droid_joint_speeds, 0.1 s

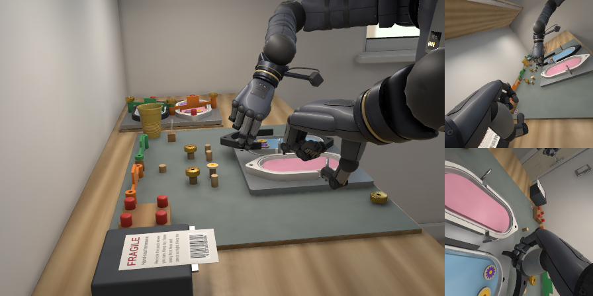R joints 85 29 -99 104 54 -49 14, 552 -10 61, 32 -17 -93, 38 92 -4, 1, tips 16 37 124, 24 55 125, 7 53 125, -10 43 56, -22 42 51. L joints 53 79 -56 87 141 -59 -74, 520 370 145, 19 -36 -91, -43 81 -40, 13, tips 17 -27 106, 18 -66 107, 6 -44 74, -10 -40 66, -21 -39 60. Torso joints 636. Base. Camera 682 869 360, -8 -94 -33, -99 10 -3

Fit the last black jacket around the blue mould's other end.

[-0.11, -0.02, -0.04, -0.02, -0.16, 0.05, 0.01, 1.00, 0.000, 0.000, 0.000, 0.000, 0.000, 0.000, 0.000, 0.000, 0.000, 0.000, 0.000, 0.000, 0.000, 0.000, 0.000, 0.00, 0.00, 0.00, 0.01, 0.00, 0.00, 0.01, 0.86, 0.000, 0.000, 0.000, 0.000, 0.000, 0.000, 0.000, 0.000, 0.000, 0.000, 0.000, 0.000, 0.000, 0.000, 0.000, 0.000, 0.000, 0.000, 0.00]
